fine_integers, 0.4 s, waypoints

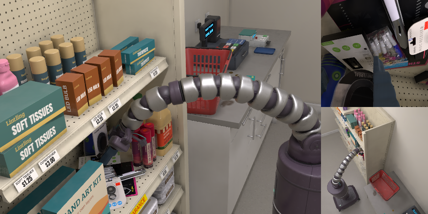R 796 365 59, 54 21 -82, -47 88 -8, 105. Camera -29 1422 987, 40 -79 -46, -90 -43 -6
79588,36474,5928,-6510,24411,912,10499

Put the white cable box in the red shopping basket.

81269,37488,4597,-5081,24759,3451,10500
